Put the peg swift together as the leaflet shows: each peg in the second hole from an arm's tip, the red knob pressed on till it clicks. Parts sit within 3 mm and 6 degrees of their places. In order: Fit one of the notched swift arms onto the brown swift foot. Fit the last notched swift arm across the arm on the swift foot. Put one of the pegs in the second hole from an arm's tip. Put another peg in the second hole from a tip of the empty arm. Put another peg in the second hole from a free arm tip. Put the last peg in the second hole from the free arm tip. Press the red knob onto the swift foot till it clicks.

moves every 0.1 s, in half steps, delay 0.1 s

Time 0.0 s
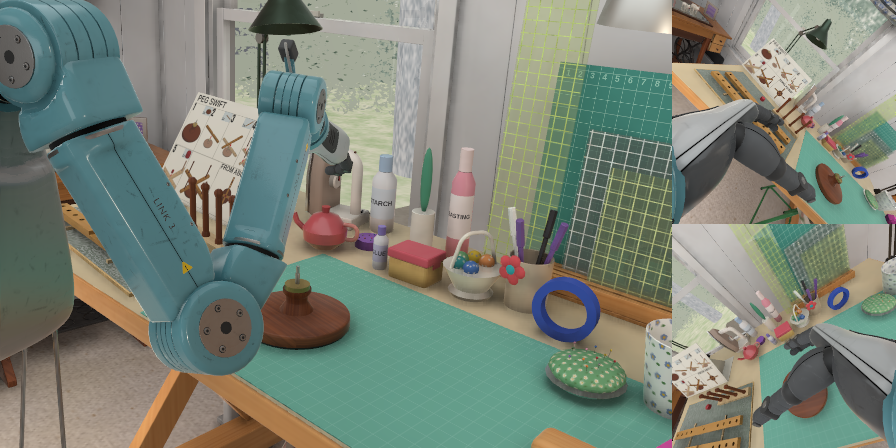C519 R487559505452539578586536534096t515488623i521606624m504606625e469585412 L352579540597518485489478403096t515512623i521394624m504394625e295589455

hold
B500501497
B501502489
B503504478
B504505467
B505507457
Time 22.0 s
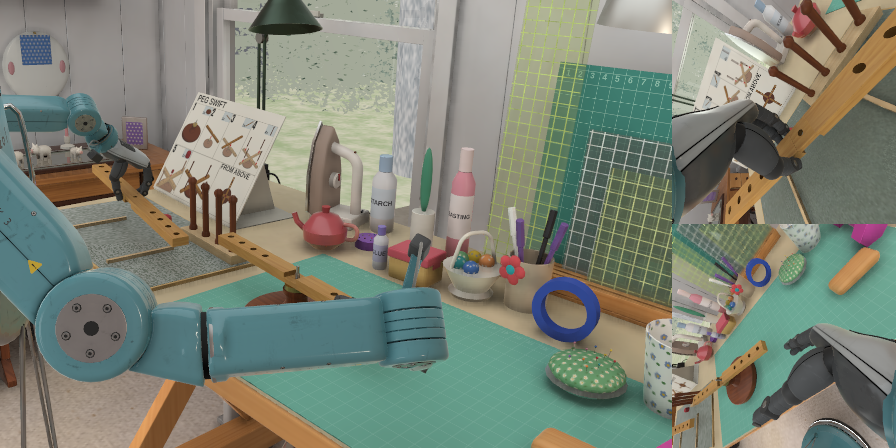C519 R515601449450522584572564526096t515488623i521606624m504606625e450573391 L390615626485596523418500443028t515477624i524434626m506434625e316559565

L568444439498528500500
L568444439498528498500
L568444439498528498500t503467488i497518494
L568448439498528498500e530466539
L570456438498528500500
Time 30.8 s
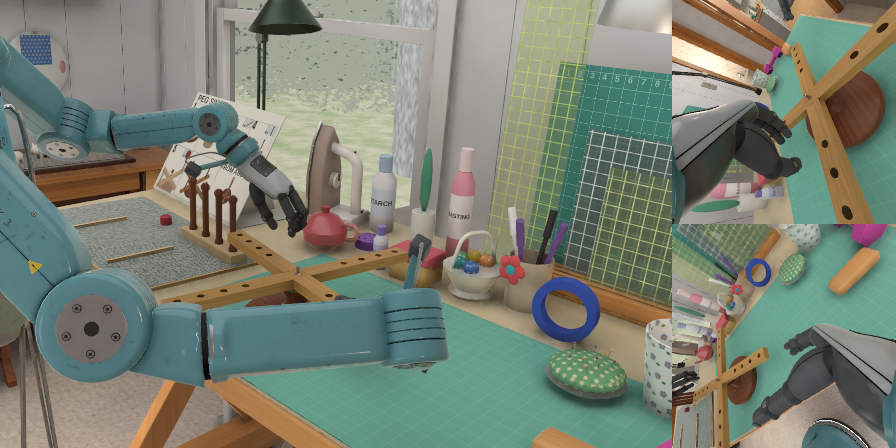C519 R516601449450522584572564526096t515488623i521606624m504606625e450573391 L477606558524594525417506555032t515475624i524428625m506429625e376569569

L435480587499470494500t500502500i500501500m500500501
L435480587499470492500i500499500m500498501
L435482587501470492500
L436482585501470494500
L445486575499472494500
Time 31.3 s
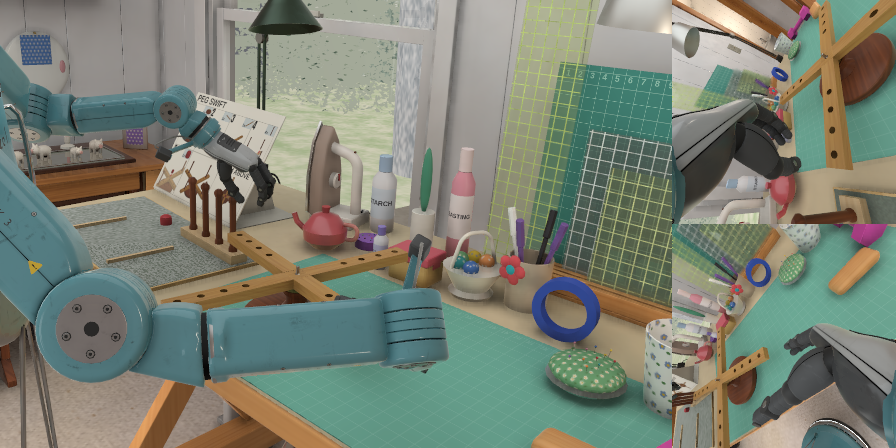C519 R516601449450522584572564526096t515488623i521606624m504606625e450573391 L459600581522592531405513530031t515476624i523429625m506430625e354563577

L455494563499476494500
L469502544500484498500
L484504525500492500500
L494504511
hold
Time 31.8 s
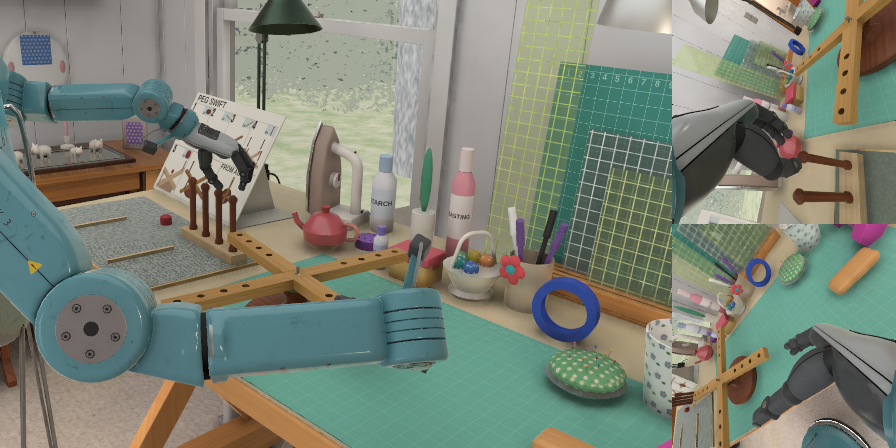C519 R515601449450522584572564526096t515488623i521606624m504606625e450573391 L448599596520592534402517512033t515477624i523429625m506429625e344558579

hold
hold
L500506500
L500514500
L500524502500498498500
L501530504
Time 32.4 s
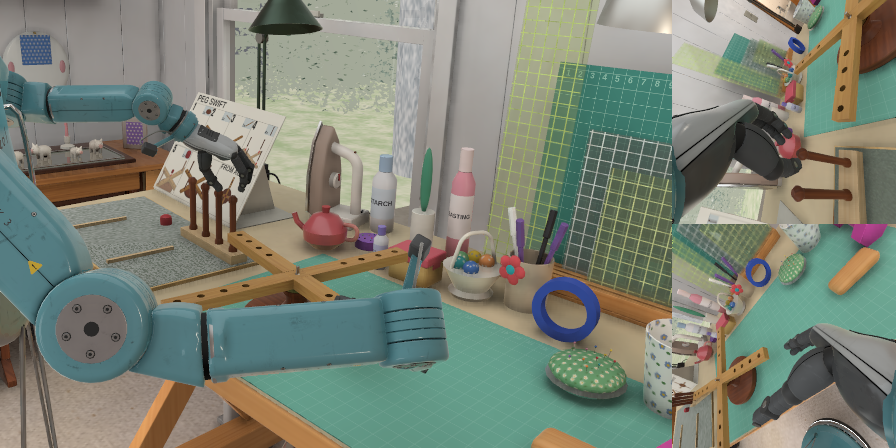C519 R516601449450522584572564526096t515488623i521606624m504606625e450573391 L448600596520592534402517512033t515477624i523429625m506429625e344558579

L503528506
L503522506t500498500i500502500m500503500
L503516504t500496500i500504500m500505500
L502510502m500505500
L500504502t500497500i500504500m500505500
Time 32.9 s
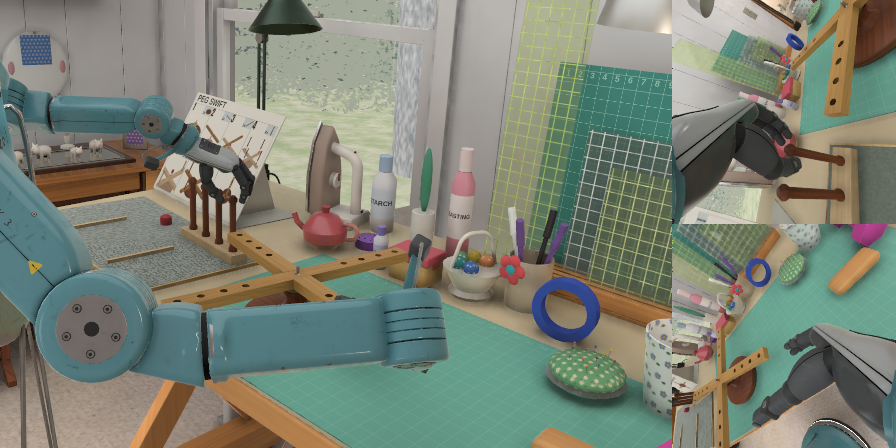C519 R516601449450522584572564526096t515488623i521606624m504606625e450573391 L449607597520592534402518511029t515476624i523431625m506432625e344561577

Lt500497500i500504500m500505500
L500500500m500505500
Lt500497501i500504501m500505500
Lt500497501i500504501m500505500
Lt500499500i500505500m500501500
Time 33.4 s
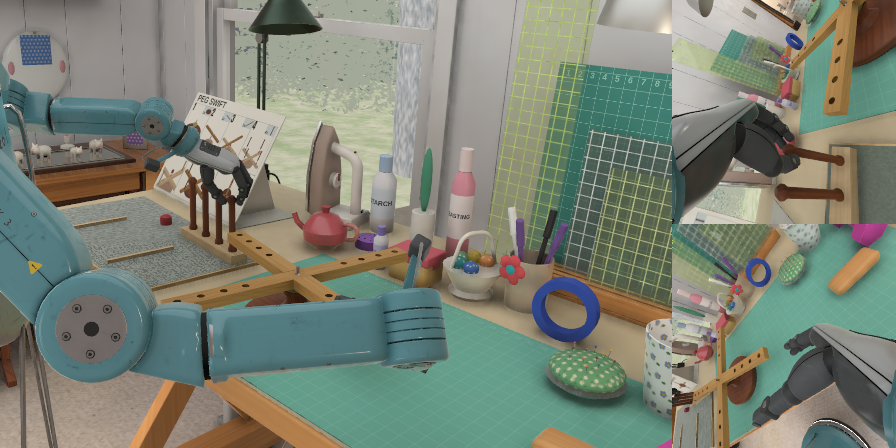C519 R516601449450522584572564526096t515488623i521606624m504606625e450573391 L449607598520592534402517511019t515472624i523436625m506439626e345562577

L500496500t500501499i500507499
L500492500i500507499
L500484500t500501500
L500478500t500496500i500499500m500502499
L500472500t500493499i500499500m500503499
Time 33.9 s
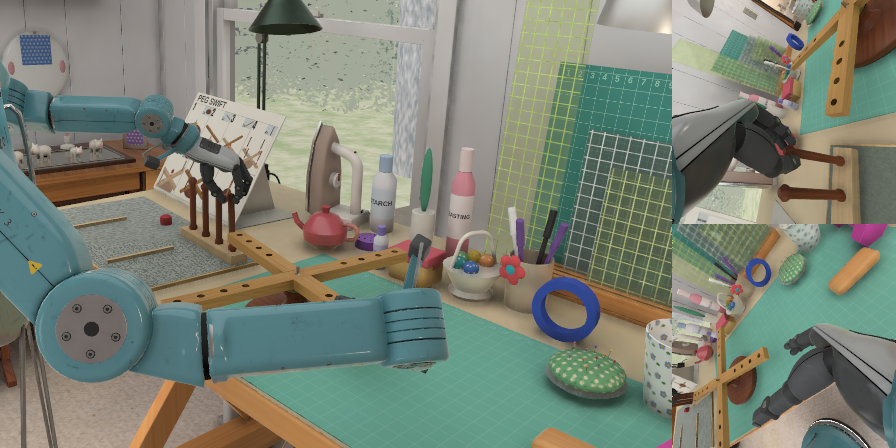C519 R516601449450522584572564526096t515488623i521606624m504606625e450573391 L449605597520592534402518511016t515473624i524444625m506440626e344561577

L500468500
L500470500i500502499m500503499
L500476500t500496499
L500486500
hold
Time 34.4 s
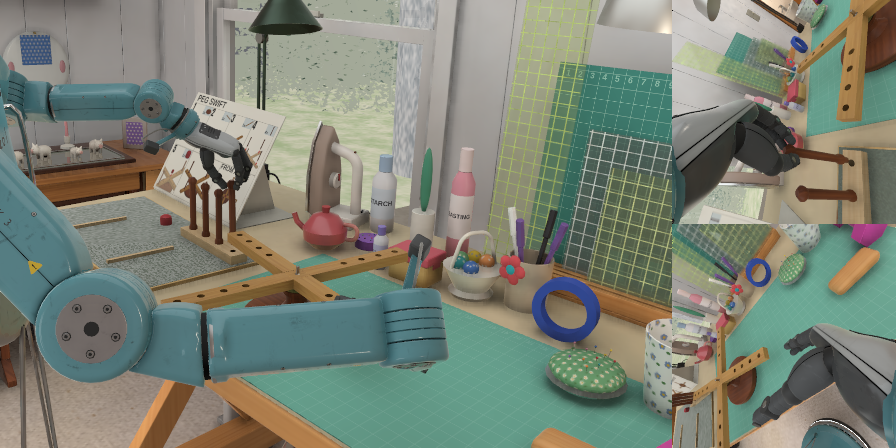C519 R516601449450522584572564526096t515488623i521606624m504606625e450573391 L449598597520592534402517511014t515471624i524443625m507440625e344558579

hold
hold
L511496494
L526494487
L546490475500500502500t501495499
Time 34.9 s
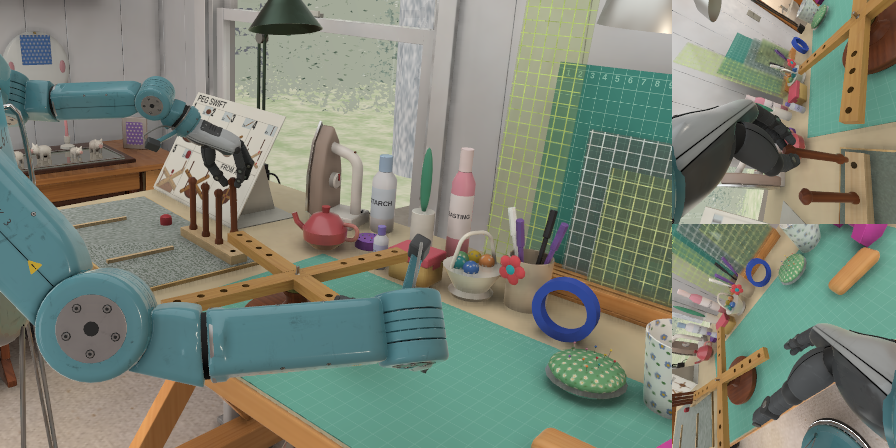C519 R515601449450522584572564526096t515488623i521606624m504606625e450573391 L450597597520592534402518511014t515471624i524443625m507440625e345558579

L565484464
L579478455m500504499
L586476450502500500500t500495499
L590476447502500502500
L590476449502500502500
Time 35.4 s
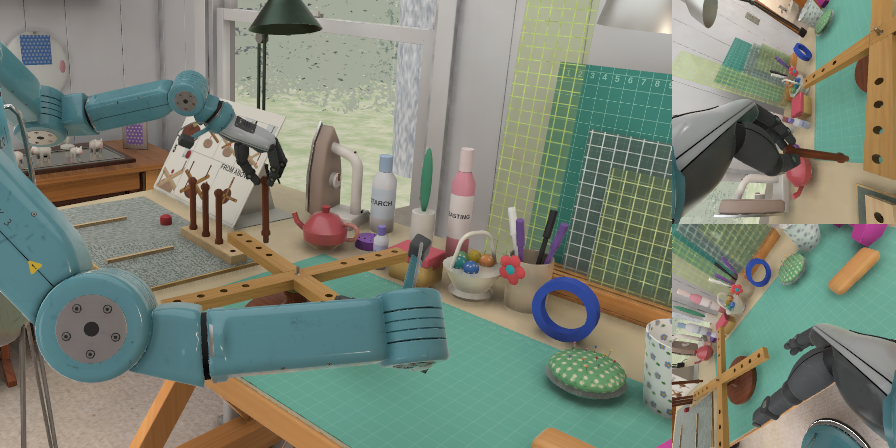C519 R516601449450522584572564526096t515488623i521606624m504606625e450573391 L469592586519592535402516511014t516471624i524443625m507441626e364565575

L588476449t500494499
L588476449
L588476449502500500500
L588476449
L588476449502502502500
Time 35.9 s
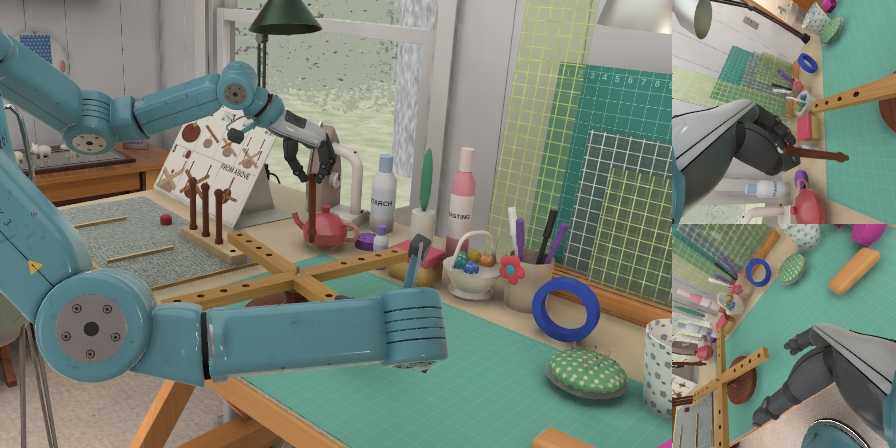C519 R516601449450522584572564526096t515488623i521606624m504606625e450573391 L493586573518591536402515511014t516471625i524443625m507441626e390565565

L588476449
L588478449502500500500
L584480450
L574486458
L559496467502500500500
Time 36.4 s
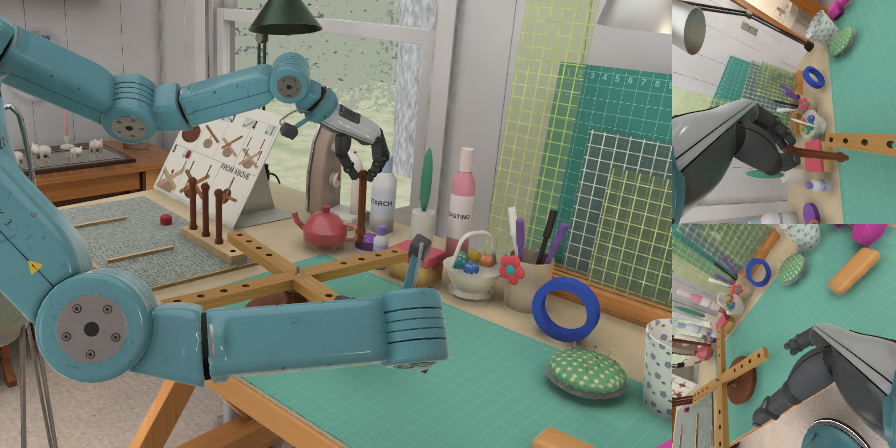C519 R516601449450522584572564526096t515488623i521606624m504606625e450573391 L516580559517591537402514512014t516471625i524443625m507441626e413555551

L537510479
L518518489
L506518497
L502514500
hold
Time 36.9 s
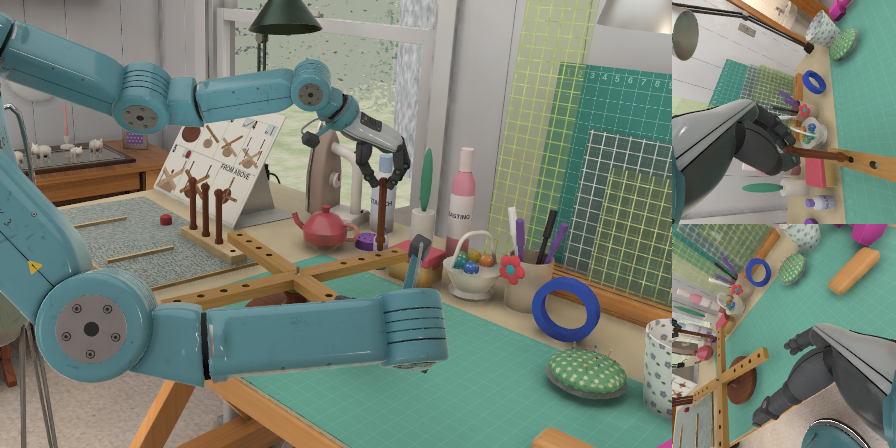C519 R516601449450522584572564526096t515488623i521606624m504606625e450573391 L523583555517591538402514512014t516471625i524443625m507441626e420549543

hold
hold
hold
L496502503
L495502505
L495502505
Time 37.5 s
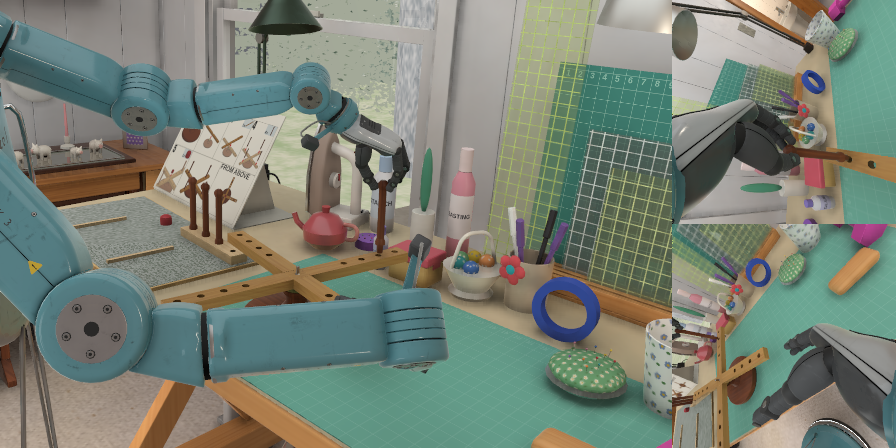C519 R516601449450522584572564526096t515488623i521606624m504606625e450573391 L523584556517591538402514512014t516471625i524443625m507441626e420550543

L498502502
L500504500
L500504500
L500508500
L500510500
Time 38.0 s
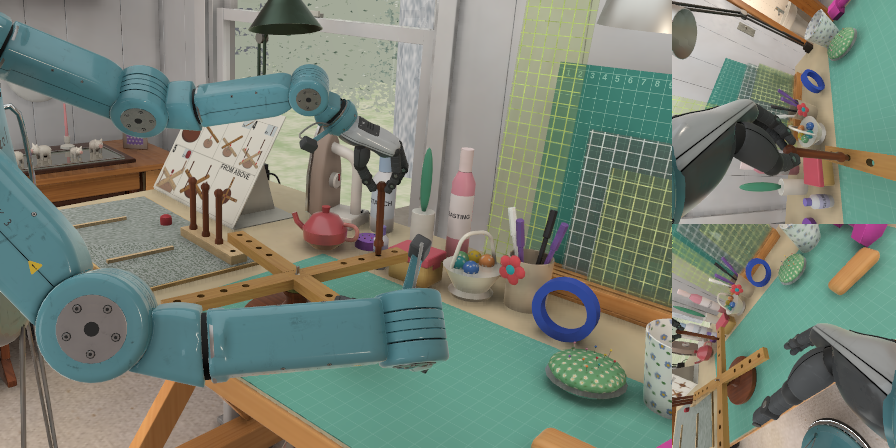C519 R516601449450522584572564526096t515488623i521606624m504606625e450573391 L523585556517591538402514512014t516471625i524443625m507441626e419550543

L500514500
L500516500
L500516500
L500514498
hold
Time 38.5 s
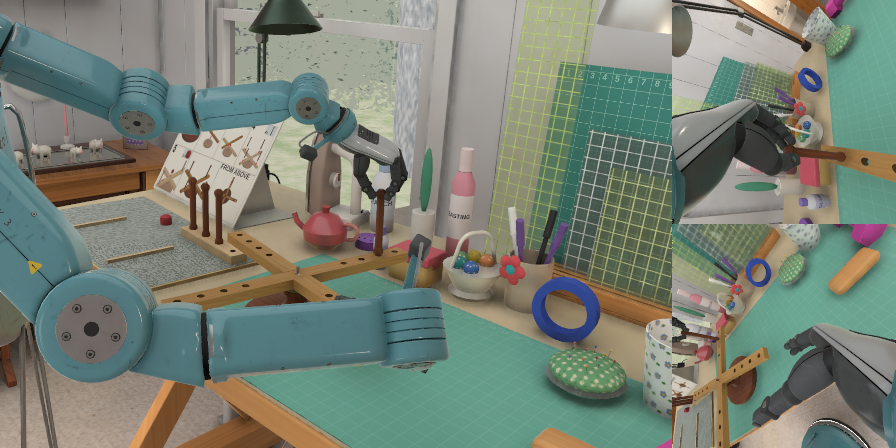C519 R516601449450522584572564526096t515488623i521606624m504606625e450573391 L523588556517591538402514512014t516471625i524443625m507441626e419551543

L500504500m499504498
hold
hold
hold
Lt500497499i500501500m500502499
L500498500500498500500t500501500i500500501m501500500
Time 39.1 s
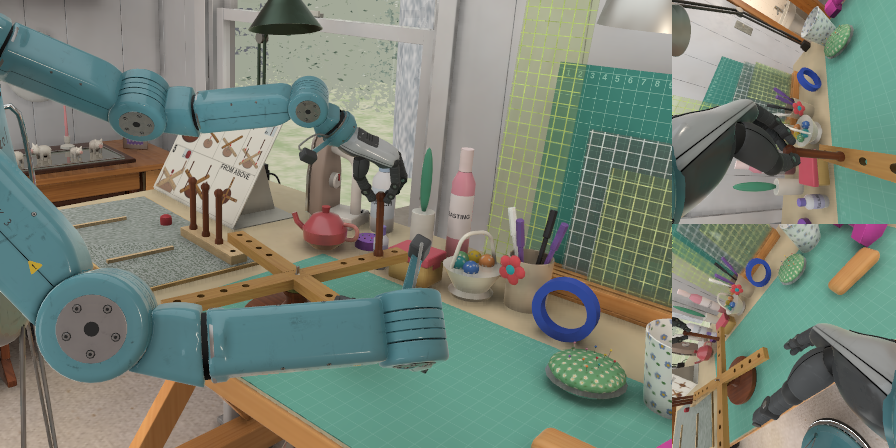C519 R516601449450522584572564526096t515488623i521606624m504606625e450573391 L523589556517591538402514512013t516471625i524443625m506441625e419552543

Li500499500m500499500
Lt500501500i500498500m500498500
Lt500502500i500497499m500497500
Lt500503500i500496500m500497500
Lt500508500i500489500m500490500
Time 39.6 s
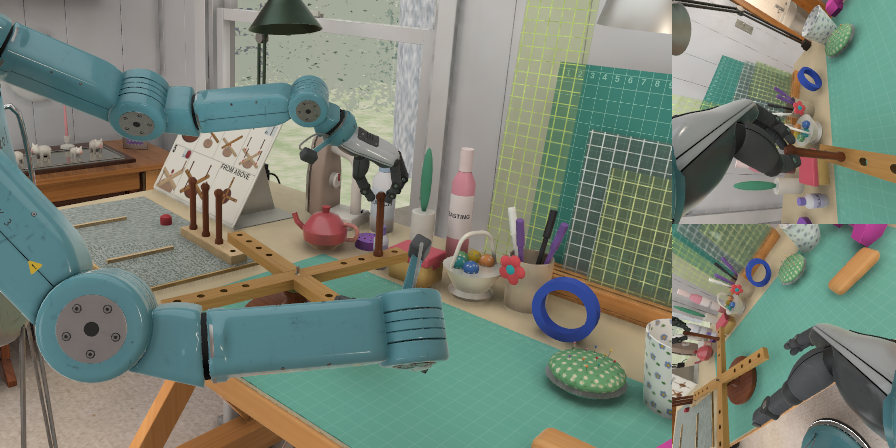C519 R516601449450522584572564526096t515488623i521606624m504606625e450573391 L523589556517591538402514511018t516473625i524441625m507438626e419552542

Lt500505500
L500496498t500502500i500492500
L500488498
L494474499
L486464503
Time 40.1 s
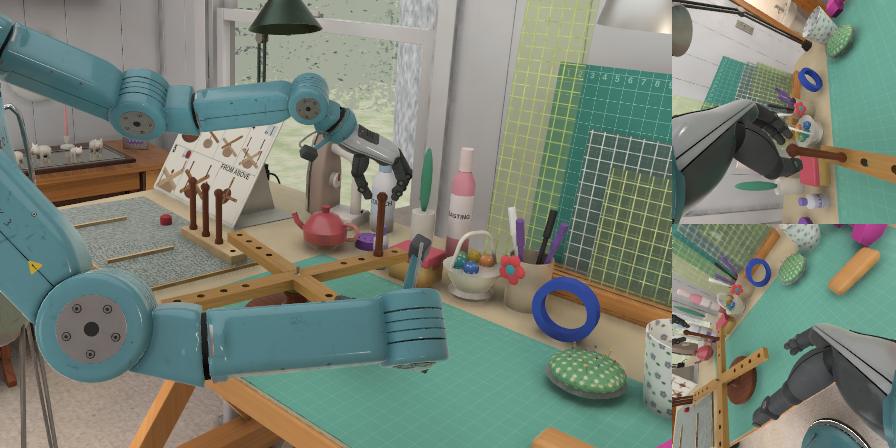C519 R516601449450522584572564526096t515488623i521606624m504606625e450573391 L522587556517591538402514511033t516478625i524430625m506429626e419551543

L468468514498502500500
L448478528498504500500t499500500
L429494543498506500500
L416508552498508500500
L409518557498508500500
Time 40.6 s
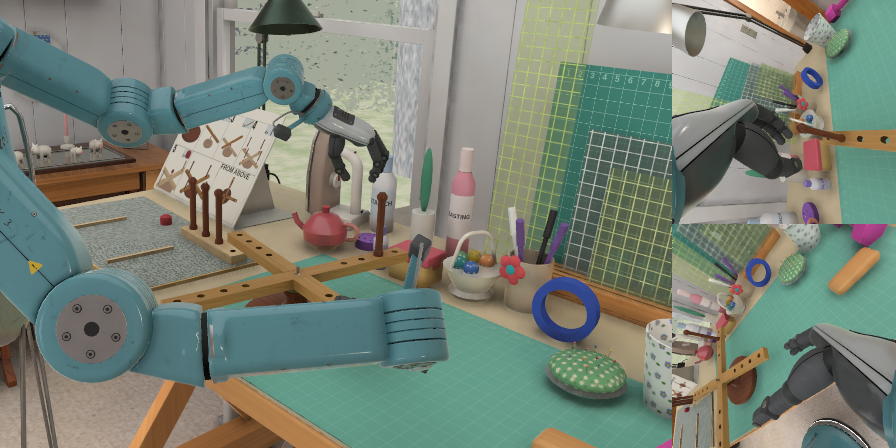C519 R516601449450522584572564526096t515488623i521606624m504606625e450573391 L510582562518591537402514514033t515478625i524430625m506429626e410557552

L407520560498508500500
L407518560498506500500
L407518560498506500500
L409518557498508500500
L409518557498508500500
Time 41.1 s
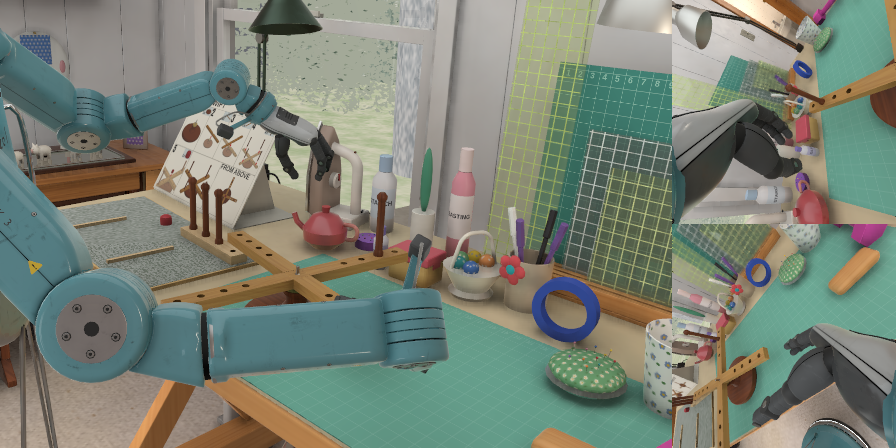C519 R516601449450522584572564526096t515488623i521606624m504606625e450573391 L485586578521591534403515521033t515478625i524430625m506429626e386565568

L409518559498508500500
L409518559498508500500
L407518560498506500500
L407518558498506498500
L409518557498508498500
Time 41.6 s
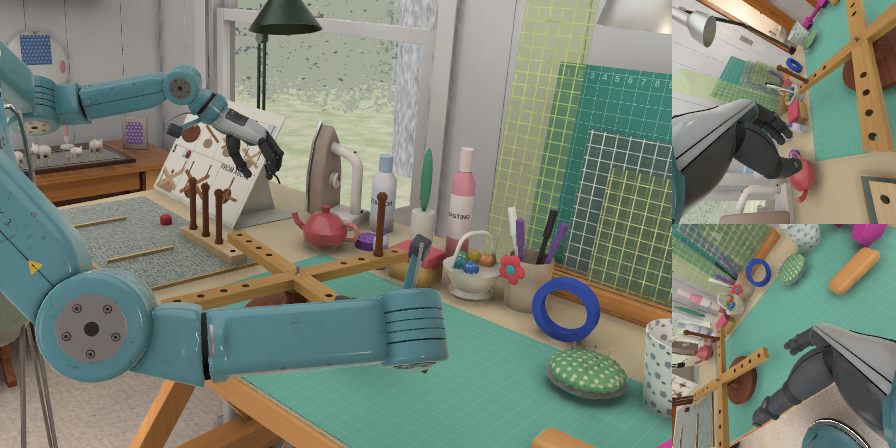C519 R516601449450522584572564526096t515488623i521606624m504606625e450573391 L461591593524592531405516527033t515478625i524430625m506429626e359561578

L411520557498508500500
L420520553498506500500
L435520542500504500500
L458518528500502500500
L479514516
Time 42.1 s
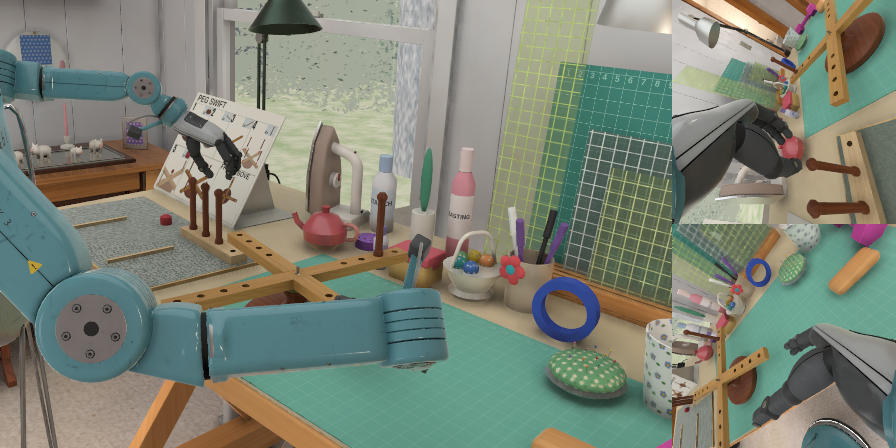C519 R515601449450522584572564526096t515488623i521606624m504606625e450573391 L440596606527592529407517533033t515478625i524430625m506429626e338548583

L491506508
hold
hold
L500502500
hold
L500504500500502500500
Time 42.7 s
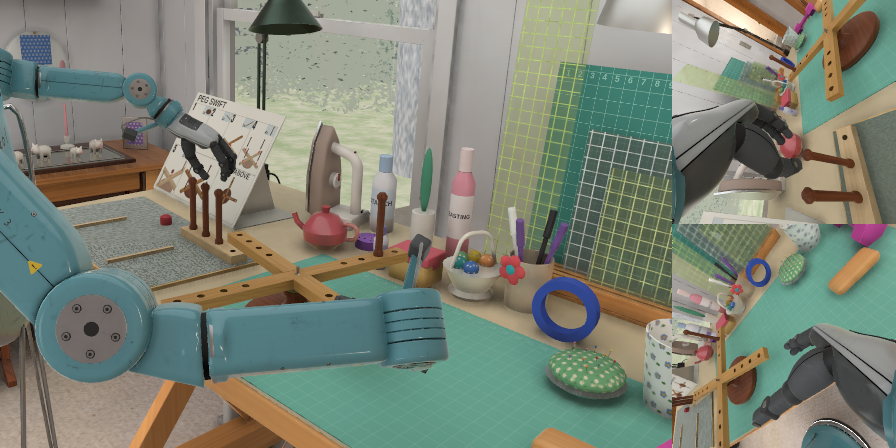C519 R516601449450522584572564526096t515488623i521606624m504606625e450573391 L438597607527592529407517533033t515478625i524430625m506429626e336547583

L500512500
L502522502
L502532502
L503536504
L505532505
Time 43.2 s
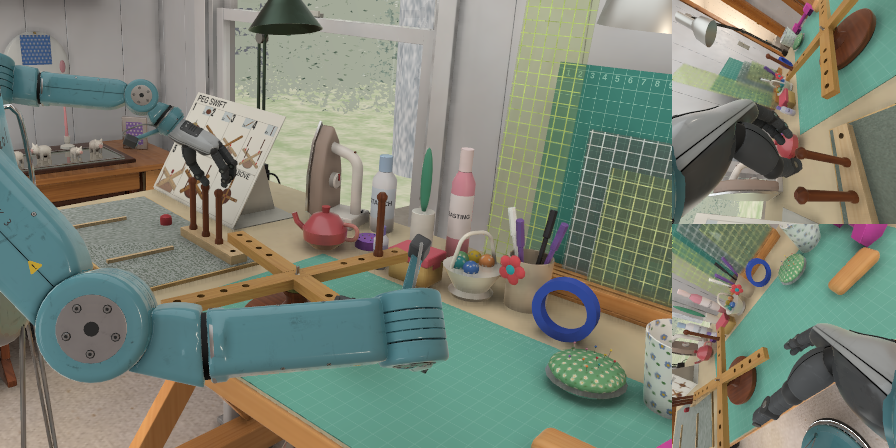C519 R516601449450522584572564526096t515488623i521606624m504606625e450573391 L439602608527592528407517534033t515478625i524430625m506429626e337550582

L505524503t500494500i500505500m500506500
L503516504
Lt500494500m500506500
L500502500t500494500i500505500m500506500
Lt500495500i500505500m500506500
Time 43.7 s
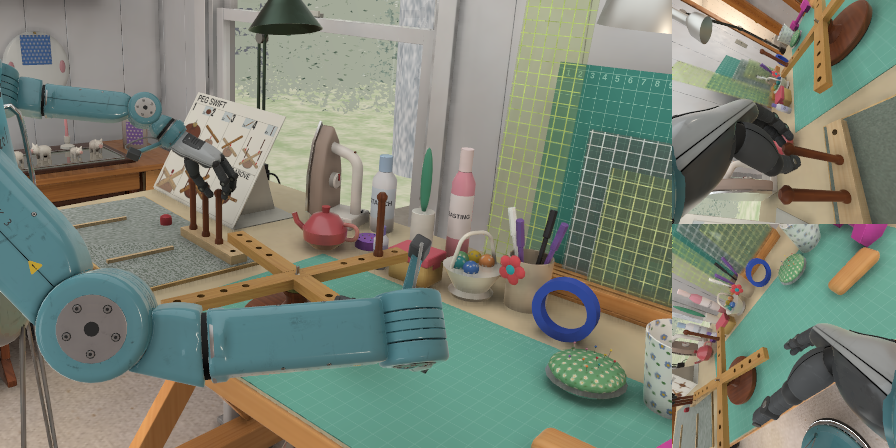C519 R516601449450522584572564526096t515488623i521606624m504606625e450573391 L440607609527592528407517534023t515472625i524434625m506434626e340554580

Lt500495500m500506500
Lt500499499i500505500m500501499
Li500505500
L500498500i500505500
L500494500t500498500i499500500m500501500
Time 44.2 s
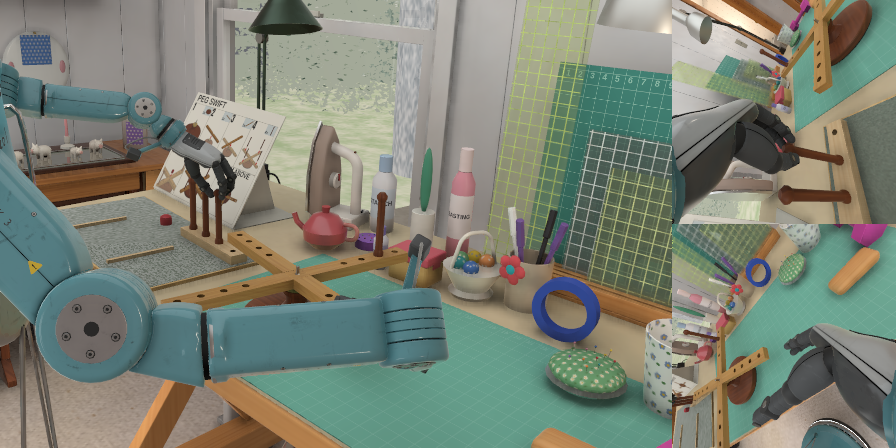C519 R516601449450522584572564526096t515488623i521606624m504606625e450573391 L440607609527592529407517534015t515469624i524441626m507438626e340554580

L500488500t501493499i499501499m500503499
L500482500
L500476500i499502499m500504499
L500470500t500495499i499503499
L500468500
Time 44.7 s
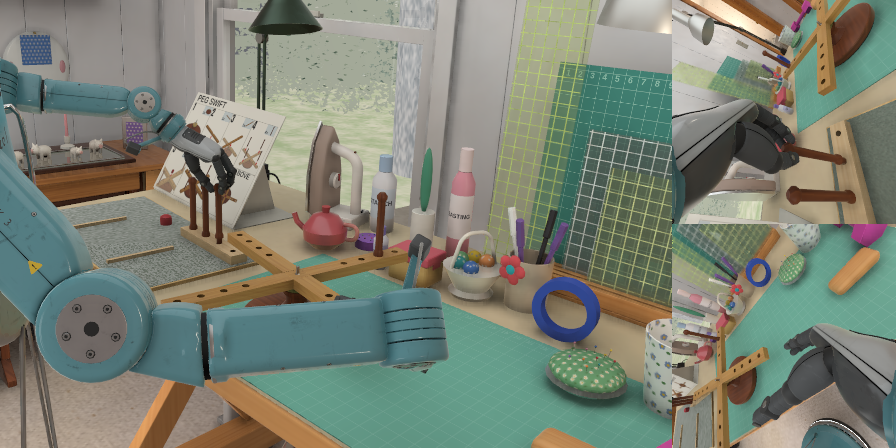C519 R516601449450522584572564526096t515488623i521606624m504606625e450573391 L440604609527592529407517534013t515468624i524441625m507439625e339552581

L502472500
L500480500
hold
L500498500
hold
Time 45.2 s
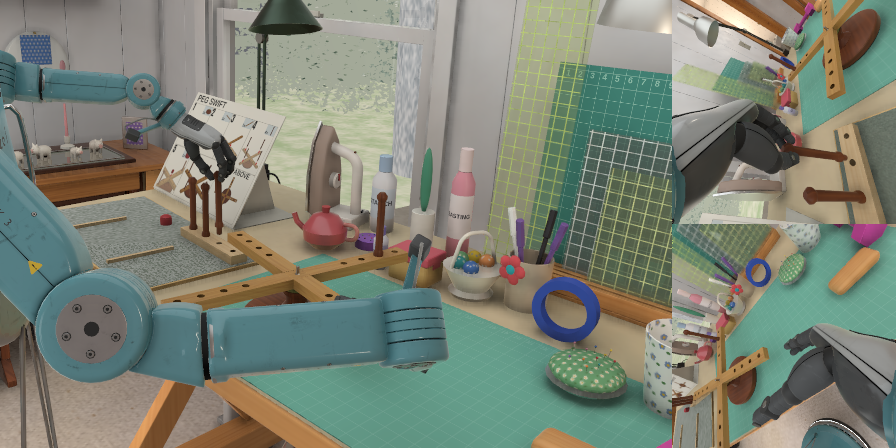C519 R516601449450522584572564526096t515488623i521606624m504606625e450573391 L440598608527592529407517534013t515468625i523441625m507439626e338549583

hold
L506494491
L514484477
L527470458500502502500
L536458441
L544450427502502500500
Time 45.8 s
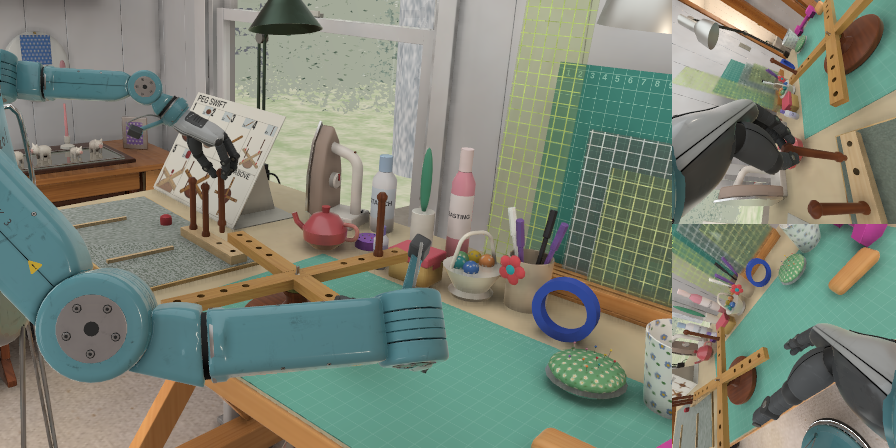C519 R515601449450522584572564526096t515488623i521606624m504606625e450573391 L443594604527592528407516534013t515468625i523441625m507439626e339548583

L548446420502504500500
L552448417
L552454415500502500500i500502500
L553468411500502500500
L557480408500504500500
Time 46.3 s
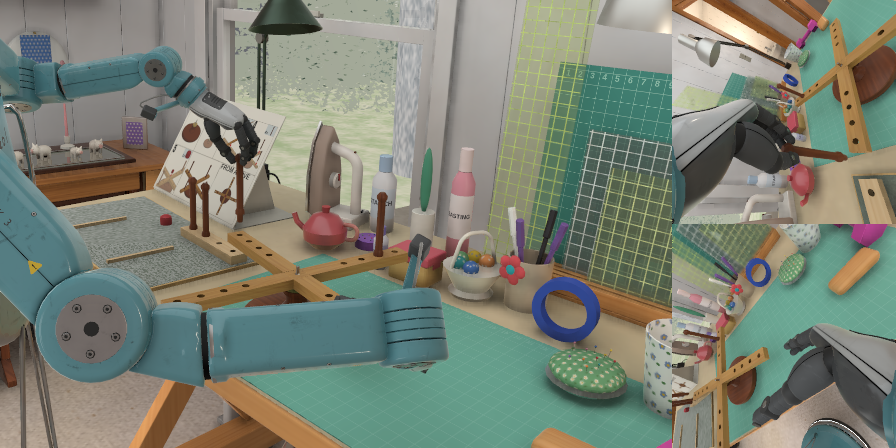C519 R516601449450522584572564526096t515488623i521606624m504606625e450573391 L455581583527592529408516536013t515468625i524441625m507439626e351553583

L558490408500504500500
L558498406
L558500404502504500500
L558500404t499494498
L558500406
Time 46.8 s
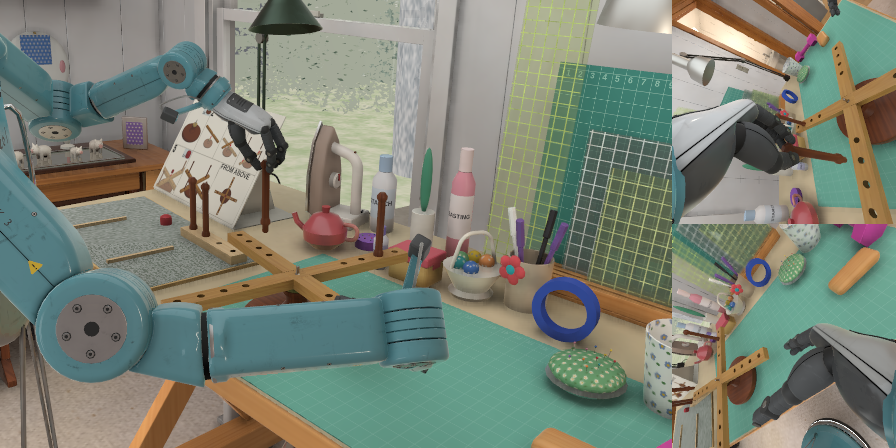C519 R516601449450522584572564526096t515488623i521606624m504606625e450573391 L471579558528592529409515539013t515468625i524441626m507439626e372563575

L558500406500504500500
L558500404
L558500404502504500500
L558500404
L556500406
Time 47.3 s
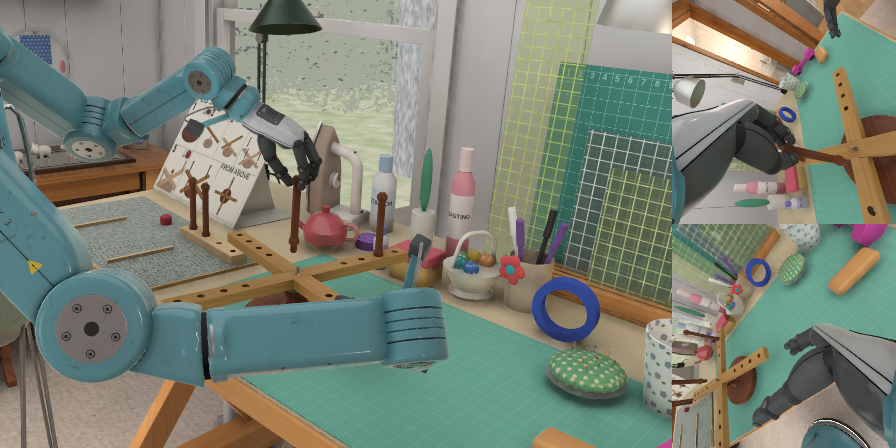C519 R516601449450522584572564526096t515488623i521606624m504606625e450573391 L486579533528591529410514541013t515468624i524442626m507439626e394567560

L558500406500502500500
L558500404500504500500
L558500404502504500500
L556502406502504500500
L548504418
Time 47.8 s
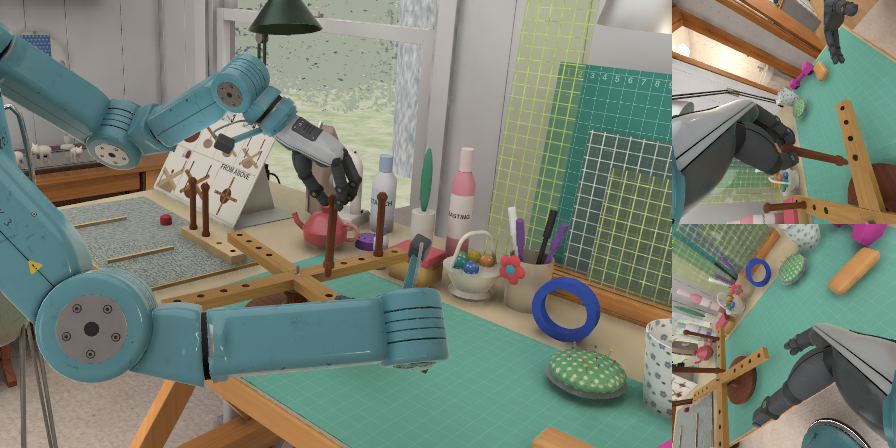C519 R516601449450522584572564526096t515488623i521606624m504606625e450573391 L502579507528591530411513543013t515468624i524442626m507439626e412564541

L539510434e534474451
L527518458500502498500e522476478
L514524479e512484498
L504522491e505490507
L502514498e501494508
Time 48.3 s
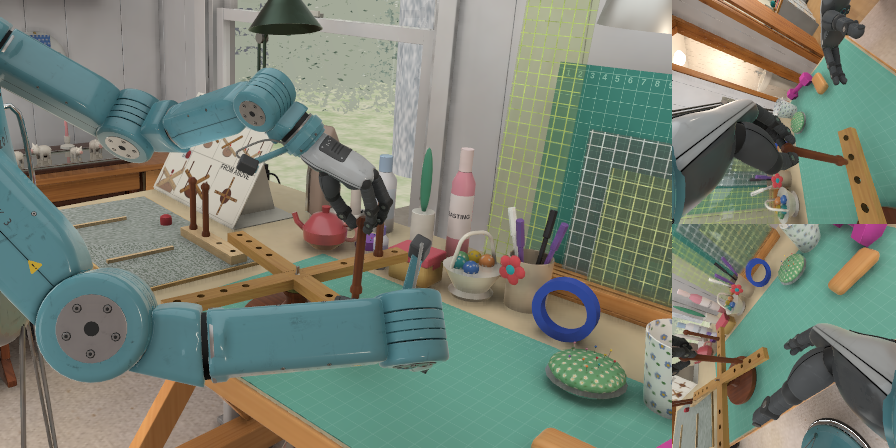C519 R516601449450522584572564526096t515488623i521606624m504606625e450573391 L511582492529591530412513545013t515468624i524442626m507439626e420558530

L500506502e501496506
Le500500502
hold
hold
L503500493
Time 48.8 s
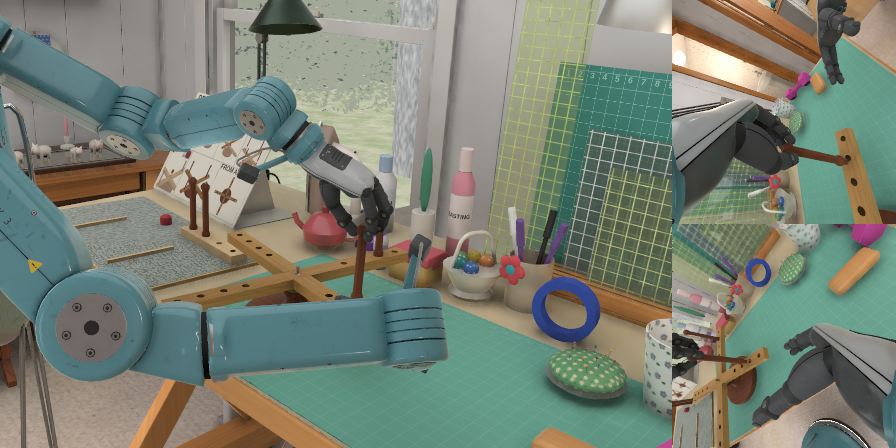C519 R516601449450522584572564526096t515488623i521606624m504606625e450573391 L511584492529591530412513545013t515468624i524442626m507439626e420557532

L506502487e509488494
L504504489e510486500
L501504496500500502500e507490505
L500504502e503496504
L500506502t501495499e500498502
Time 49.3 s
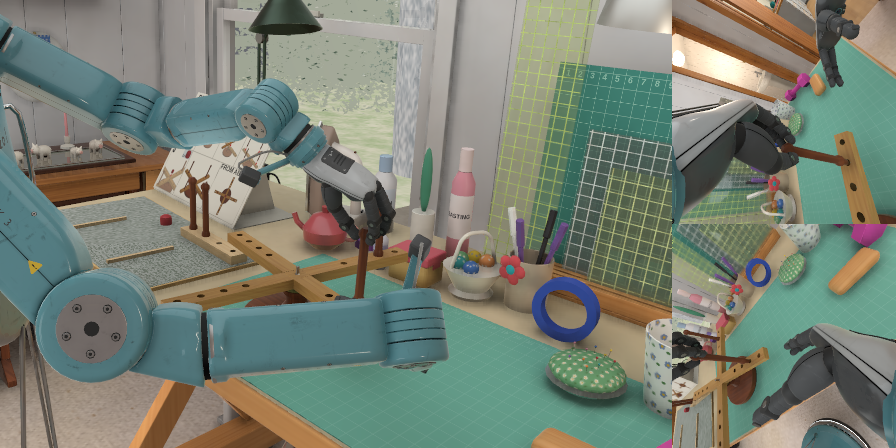C519 R516601449450522584572564526096t515488623i521606624m504606625e450573391 L512585490529591530412513545013t515468624i524442626m507439626e421555531

L500508500
L500510500
L500514500
L498516500
L498516500
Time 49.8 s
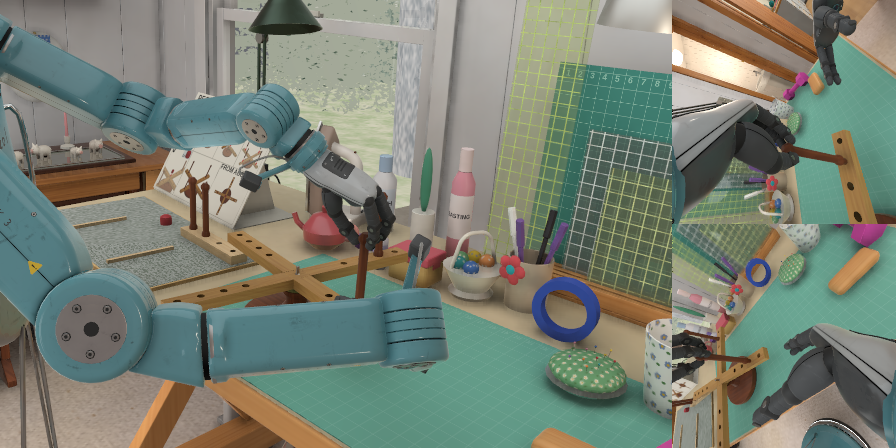C519 R516601449450522584572564526096t515488623i521606624m504606625e450573391 L512587491528591530412513545013t515468624i524442626m507439626e421555531

L500514500
L500508500
hold
hold
L500500502500498500500t500496499m500503499
Lt500499500i500501500m500501500
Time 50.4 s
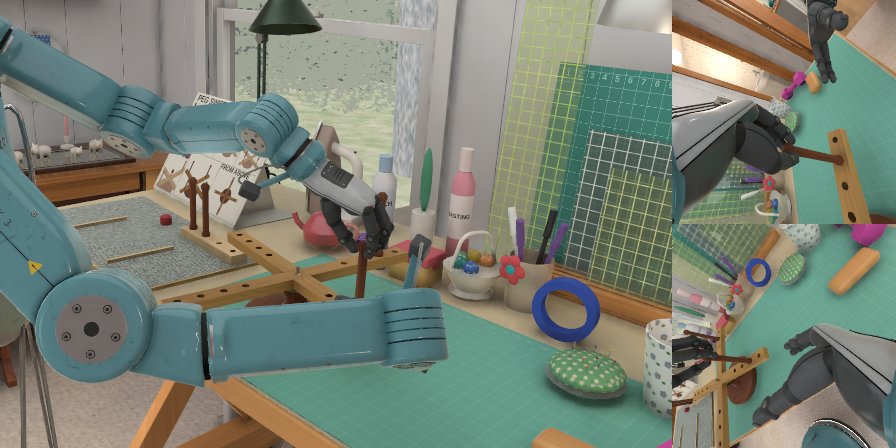C519 R516601449450522584572564526096t515488623i521606624m504606625e450573391 L512590490528591530412513545013t515468624i524442626m507439626e420557531

Lt500501500i500499500m500499500
Lt500501500i500498500
Lt500502500i500497500m500498500
Lt500502500i500497500m500497500
Lt500505500i500493500m500494500
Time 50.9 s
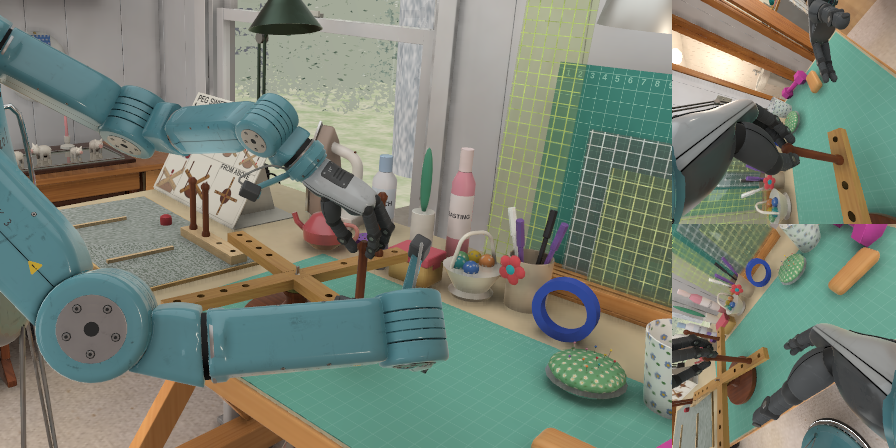C519 R516601449450522584572564526096t515488623i521606624m504606625e450573391 L512590491528591530411513544016t515470625i524440626m507438626e420557531

Lt500507500i500490500m500492500
L500494498
L498488498t500503500
L494474499
L489464506
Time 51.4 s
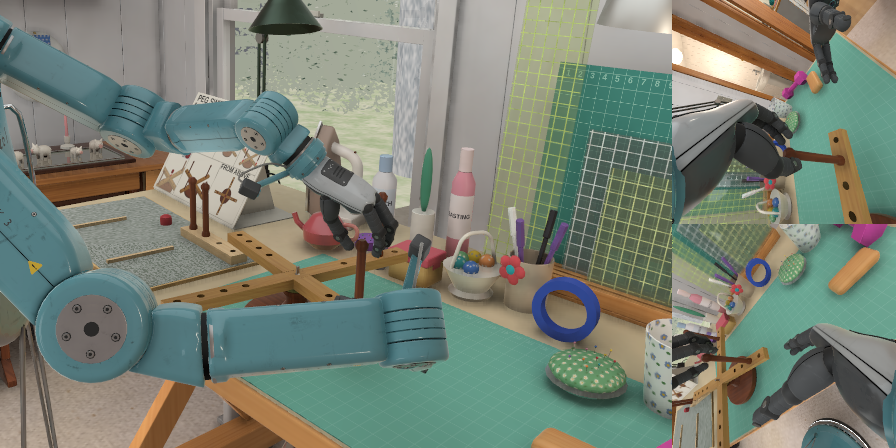C519 R516601449450522584572564526096t515488623i521606624m504606625e450573391 L512589490528591530411513544033t515477625i524429626m507429626e420556531

L480464524500498500500
L469474544
L457490565
L448502581498498500500
L443508588
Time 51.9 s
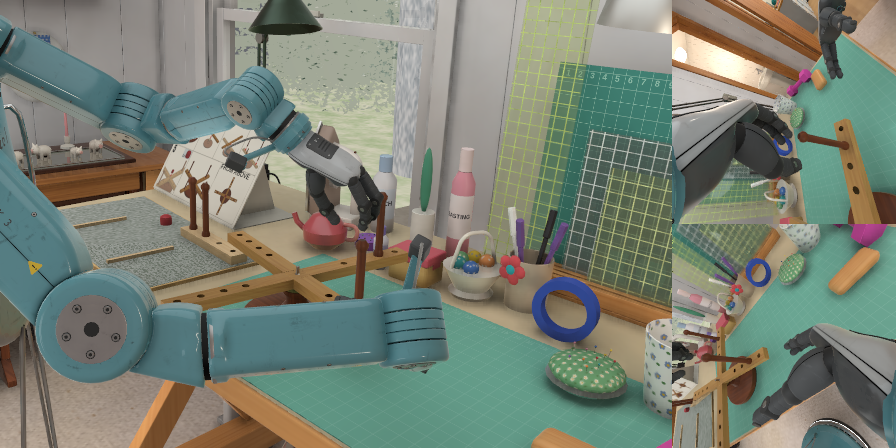C519 R516601449450522584572564526096t515488623i521606624m504606625e450573391 L505582499528591530411513544033t515477625i524429626m507429626e417557541

L443512588500498500500
L445512587500496500500e435508577
L445512589
L443512590498498500500
L443510590498498500500
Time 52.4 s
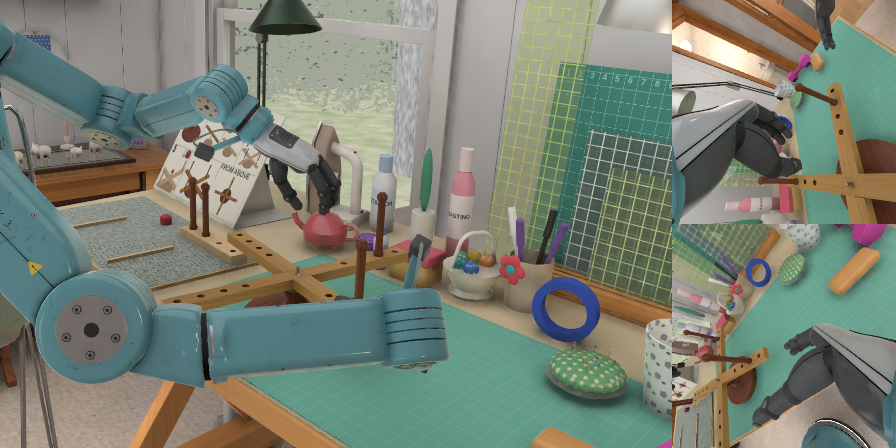C519 R516601449450522584572564526096t515488623i521606624m504606625e450574391 L490584522528591530410514541033t515477625i524429626m507429626e400561562

L443510588
L445512587500498500500
L445512589500496500500
L443510590
L443510588498498500500
